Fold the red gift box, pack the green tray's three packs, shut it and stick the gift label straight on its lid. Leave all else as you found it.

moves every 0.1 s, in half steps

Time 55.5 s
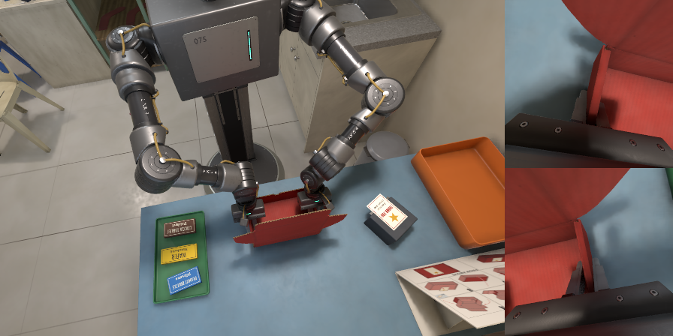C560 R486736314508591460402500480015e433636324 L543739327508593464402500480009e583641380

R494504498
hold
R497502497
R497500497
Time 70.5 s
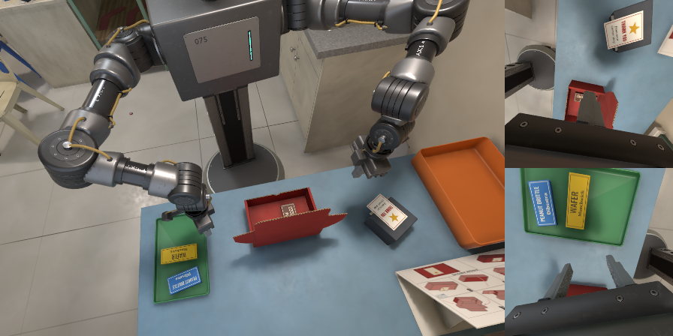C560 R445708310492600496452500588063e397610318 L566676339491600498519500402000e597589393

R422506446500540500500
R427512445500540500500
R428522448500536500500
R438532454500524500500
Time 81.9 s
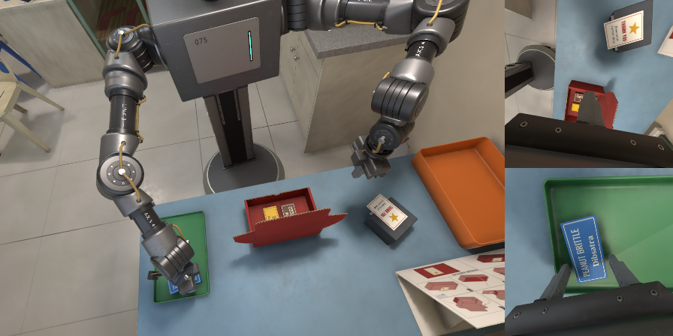C560 R432739274492600498463499593071e410636320 L566676339492600498519500402000e597590393

hold
hold
R498500499498500499481
hold
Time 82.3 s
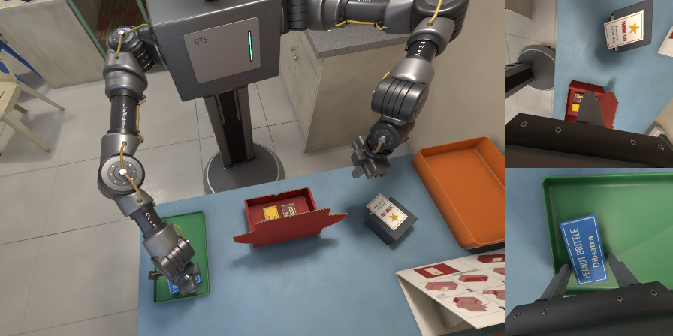C560 R432739273492600497463500593063e410637320 L566676339492600498519500402000e597590393

R499500502500500500500
hold
hold
hold
R500472500
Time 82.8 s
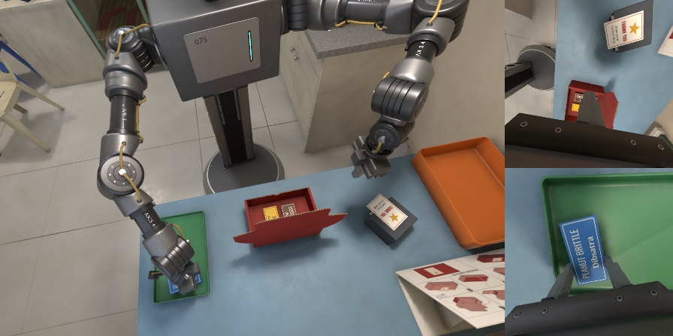C560 R432739274492600497463500593056e410637320 L566676339492600498519500402000e597590393

R500444500
R500414500500498500500
R502404507500492500500
R512402520500480500500e467420491
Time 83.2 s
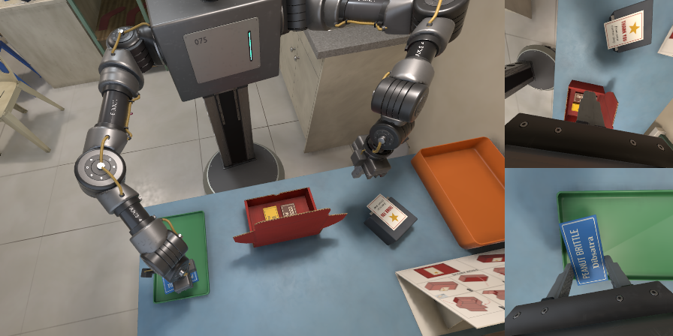C560 R432724274492600496461500592056e403625318 L566676339492600498519500402000e597590393

R521412539502468501500
R533440563502462501500
R542464579502460501500
R545482587502460501500
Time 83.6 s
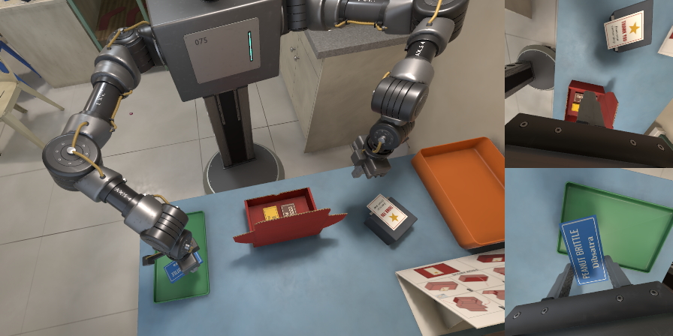C560 R439710286493600494439500579056e398613318 L566676339491600498519500402000e597590394

R548492590500460500500
R550498591500460500500
R552496591500460500500
R551496589502460501500
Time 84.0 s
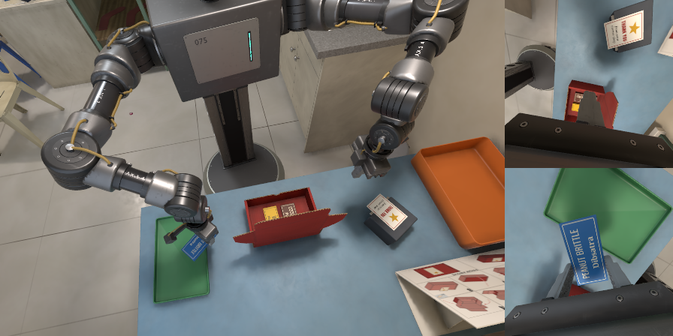C560 R449709304495600492419500558056e400612317 L566676339492600498519500402000e597590394

R555496588502460501500e549490500
R564498579502462501500
R574498568500462500500
R584500555500460500500
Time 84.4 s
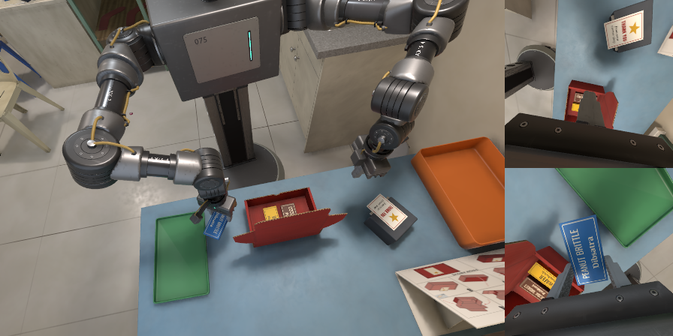C560 R463709321496600491406499533056e413611318 L566676339492600498519500402000e597590393

R593500541501460498500
R598502530501460498500
R599502522500462500500e593498526
R601502521500460500500e595494531
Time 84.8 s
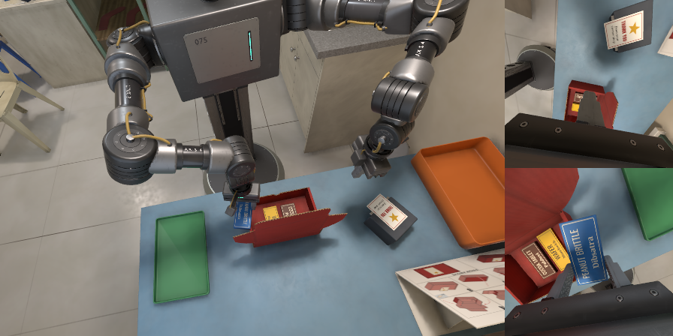C560 R483709327499600491400500504056e432611321 L566676339492600498519500402000e597590394

R601502521500462500500
R600510518499468497500
R594524513499480497500
R578532505500490500500
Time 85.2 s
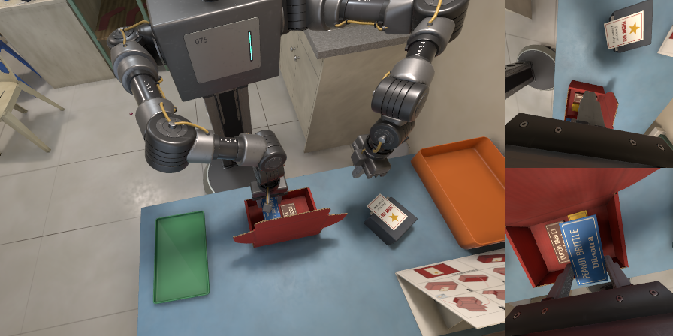C560 R502711331501600491401500483056e450614329 L567676339492600498519500402000e597590394

R557538497500496500500
R531526497
hold
R498500499
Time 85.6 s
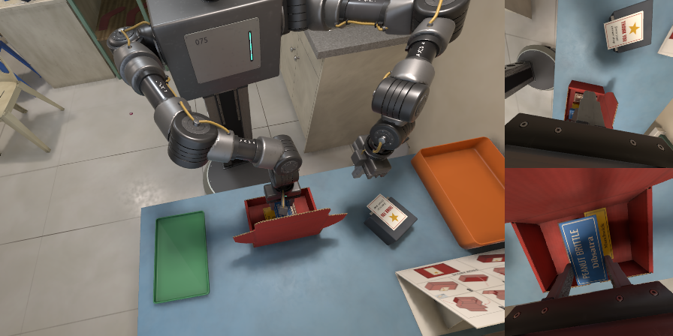C560 R512717331501600492402500480056e458618334 L567676339491600498519500402000e597590394

hold
hold
hold
R501522492
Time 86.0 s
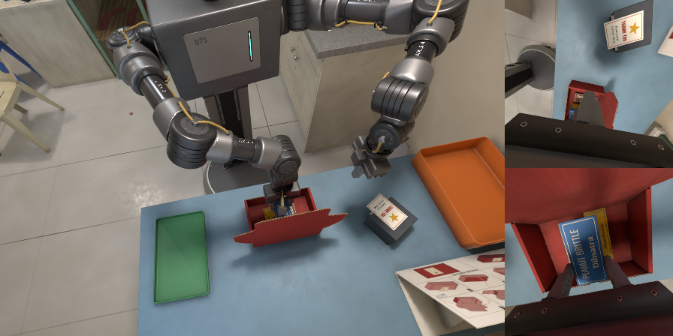C560 R512717331501600492402500480056e458618333 L566676339492600498519500402000e597590394

R501546487
R501566492
R501570496498500499500
R500560500
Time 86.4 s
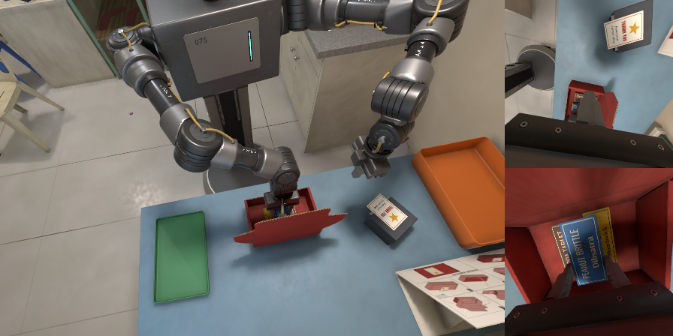C560 R512729329501600492402499480056e459628336 L566676339492600498519500402000e597590394

R500544500498500499510
R498522499498500499507
hold
R500500500
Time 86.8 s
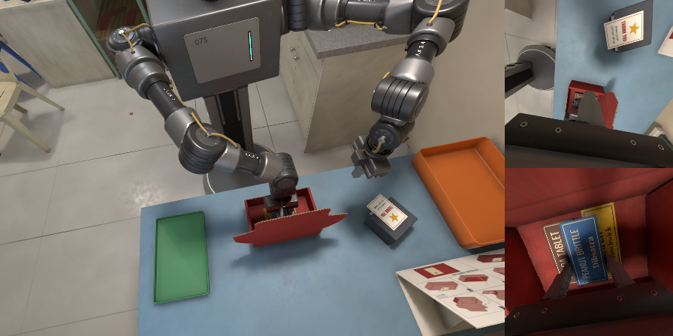C560 R512735329501600491402499480063e460632337 L566676339492600498519500402000e597590394

hold
hold
R499472504
R497442507
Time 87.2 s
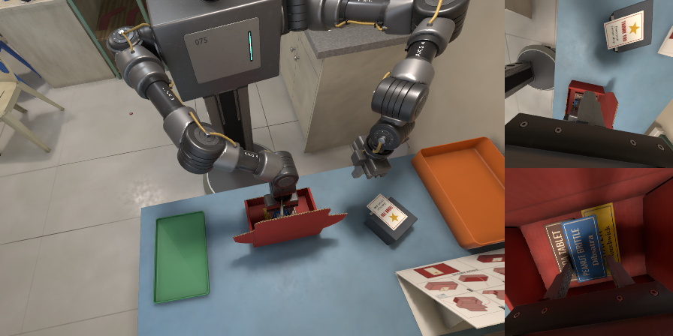C560 R512731329502600491402500480063e460631336 L567676339491600498519500402000e597590394

R496418509
R495410513503502499500e486432481
R487414510508514497500e471438476
R477428504511528494472e454452469
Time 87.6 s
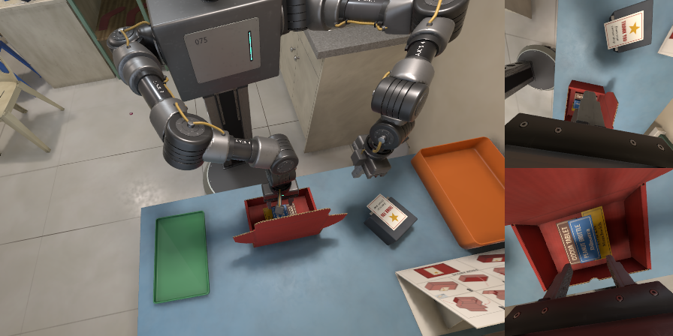C560 R510714331503600493401502487063e455618332 L567676339491600498519500402000e597590394

R462444498514536493500e437472462 Le500502500
R451456494514536493500 L495496496
R440470489516534493500 L481484482501500498500
R436478488514534493500 L466468465e459472467
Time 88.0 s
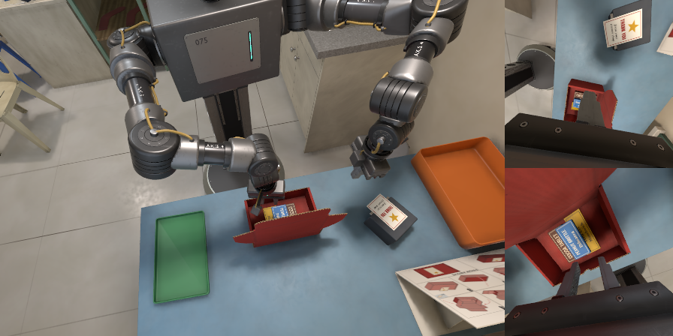C560 R500705330508600501401508513035e440613324 L564674336492600499519500402000e596590392

R432484486514536491500 L451454450500500496500e436452455
R430486485514534491500 L440446440500500494500e421450450
R432488486514534493500 L434446438e414462447
R432488486514534493500 L431452436501500496500e407472446
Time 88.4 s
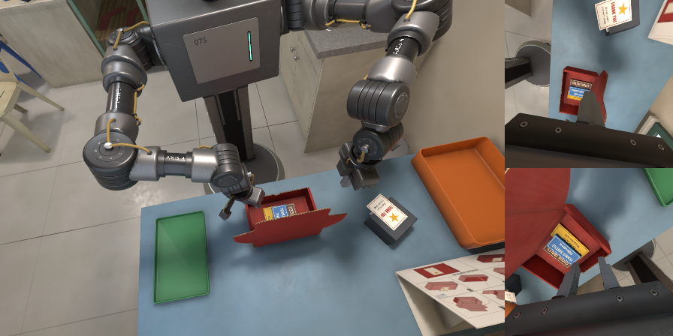C560 R486702327516598508408512538035e420614318 L552663324495600499519500402000e581581382

R434488487514536493500 L428466437501498496500e401482446
R435486485514534493500 L421480439500498496500e391482449
R437482480514534491500 L414494440500500496500e388494452
R441476475514534491500 L414502445500500496500
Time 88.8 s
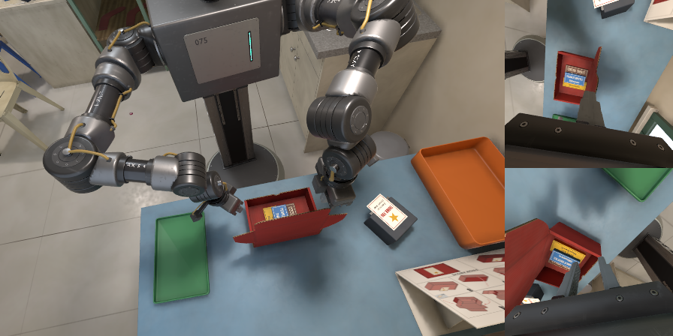C560 R472699323525596512422513561035e399616317 L535660312498600500520500402000e558577372

R450468468514534493500 L426506454500500496500
R464462460514534493500 L444506463
R479456455514534493500 L471504480
R491454451514536493500 L491502494
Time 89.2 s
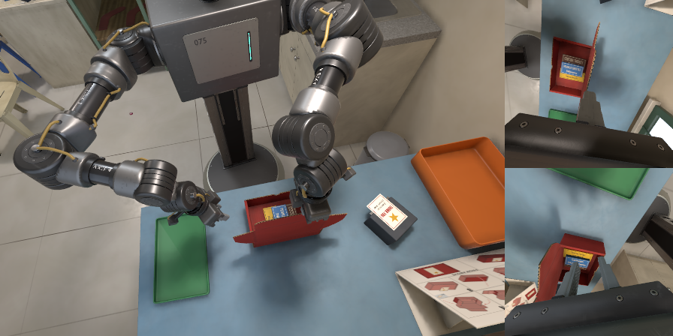C560 R465692316533593514438510578035e384615320 L524661305500600500520500402000e541581366

R500452451514536493500 L502500501500500500500
R506456451512534492500
R512460447512534492500
R518466445514534493500
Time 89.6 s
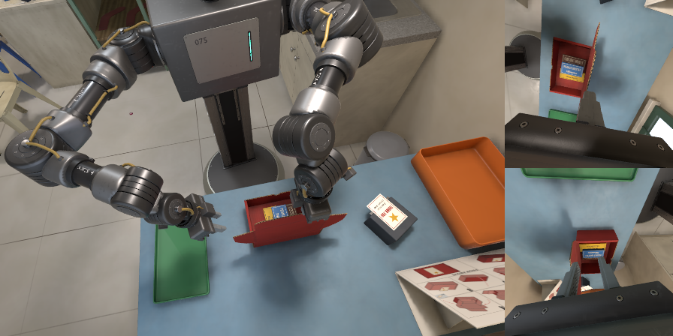C560 R466682304543589513463504593035e381613320 L524661305500600500520500402000e541581366

R529474449512534492500e512492496
R532486457509528493500e517500494
R523494475506518496500e514502497
Re503504497
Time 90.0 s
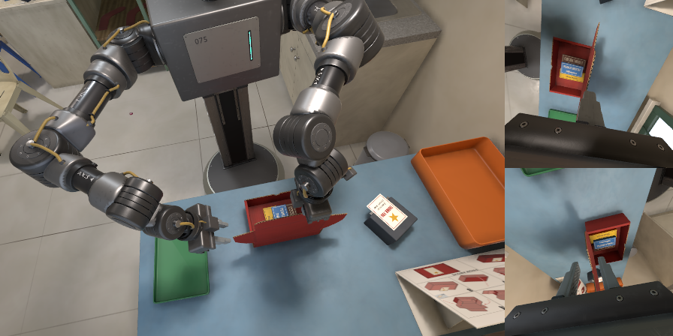C560 R471679296548587511480499598035e384612320 L525661305500600500520500402000e541581366

hold
hold
hold
hold
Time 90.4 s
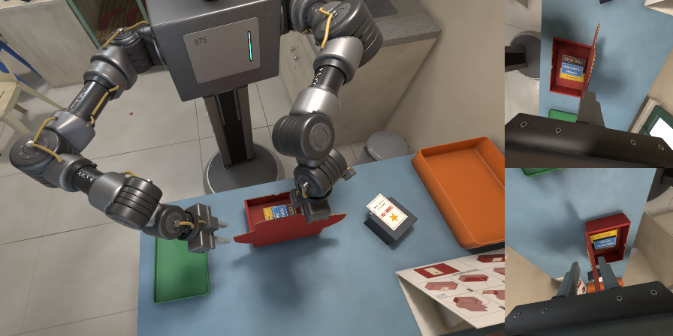C560 R471679296549587510480500598035e384613320 L524661305500600500520500402000e541581366

L502500501
L504500501
hold
hold
hold
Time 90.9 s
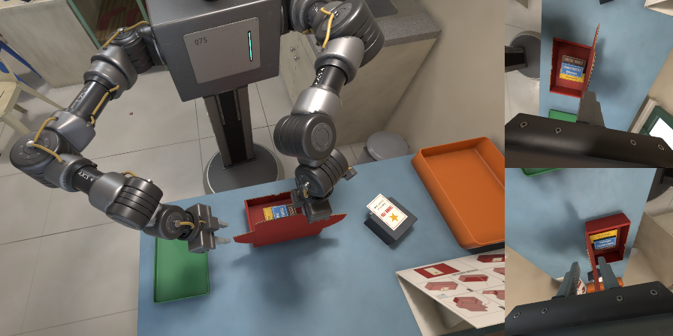C560 R471679296548587510480500598035e384613320 L525661305500600500520500402000e542581366

L497518503
L493534506
L496536505
L499524504
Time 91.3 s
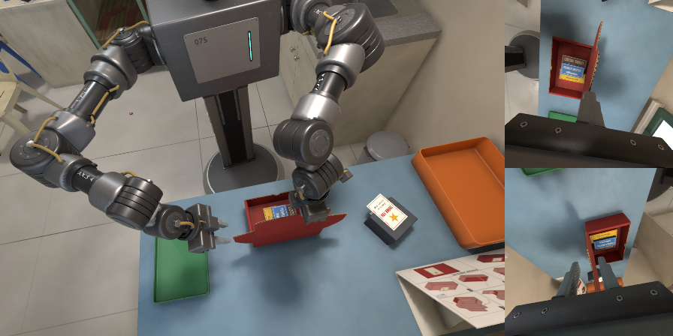C560 R471679296548587510480500598035e384613320 L524666306500600500520500402000e543584365

L499512508
L497508518
L496508520
L497512518
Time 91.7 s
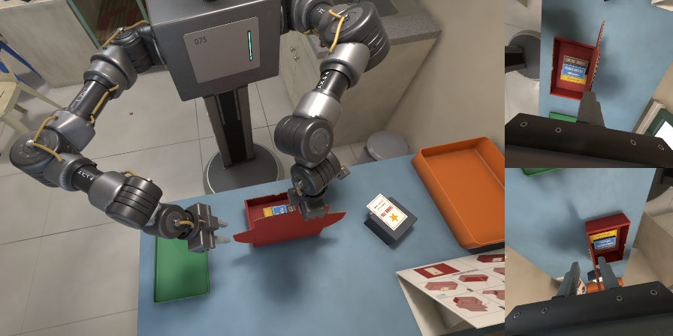C560 R471679297549587510480500598035e384613320 L524667309500600500520500402000e547584366

L497518512
L499526508
L500530506
L499532508
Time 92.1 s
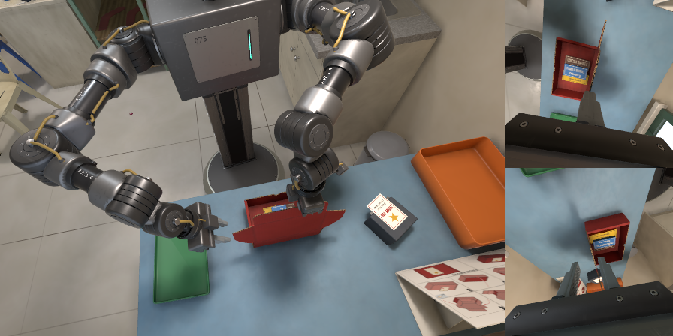C560 R471679297549587510480500598035e384613320 L523667311500600499520499402000e549583366

L494534526
R503504493 L491536544
L490542548
L492550536e525516503
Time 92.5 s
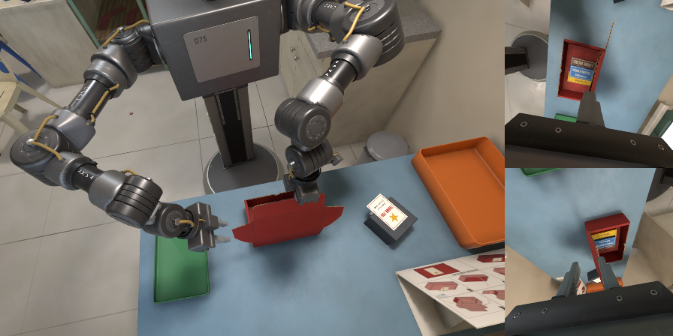C560 R471679297549587510480500598035e384613320 L521669320500600499520499402000e555583368

L495556528
L496554522
L498548516
L498546510
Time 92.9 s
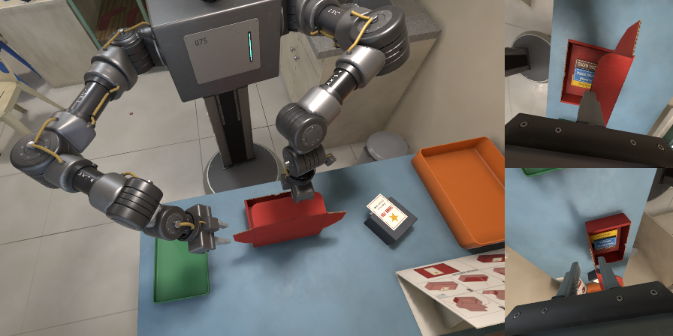C560 R471679296548587510480499598035e384613320 L520679324500600500520500402000e559587368

L499544502
L502542494
L503542488
L504540484
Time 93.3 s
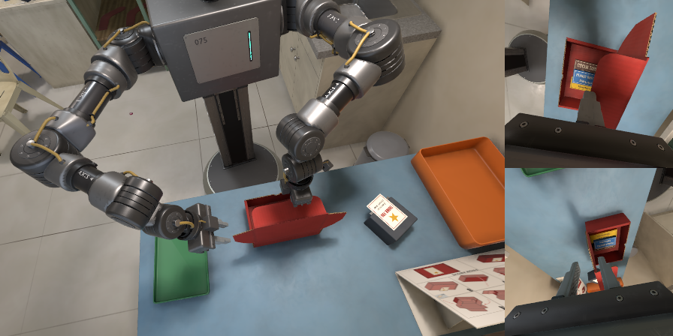C560 R471679296549587510480500598035e384613320 L521687324500600500520500402000e558593366

L505538483
L505532481
L503522486
hold
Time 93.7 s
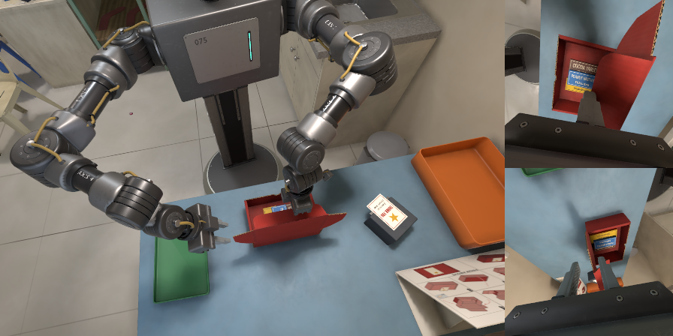C560 R471679296549587510480500598035e384613320 L521693321500600500520500402000e556598364

L501504498
hold
L501498503
L503480519
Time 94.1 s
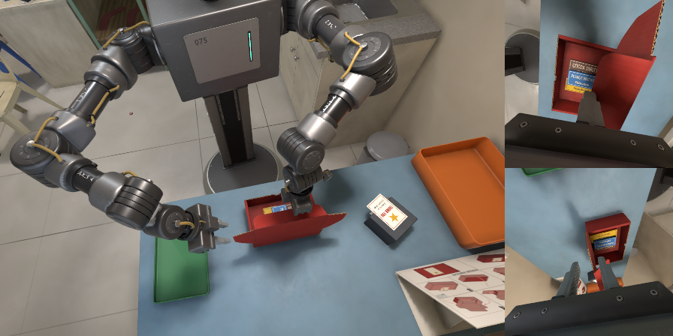C560 R471679296549587510480500598035e384613320 L521693321500600500520500402000e557598365

L512458535
L531442542e544448530
L548436542
L563440536498500510500
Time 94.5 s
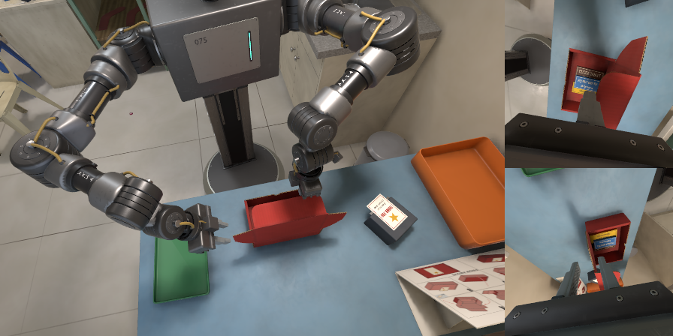C560 R471679296549587510480500598035e384613320 L528680329499600499519500402000e565589370

L576452526496500522500
L588472517495500530500
L595486510494500532535
L590500490494500532500
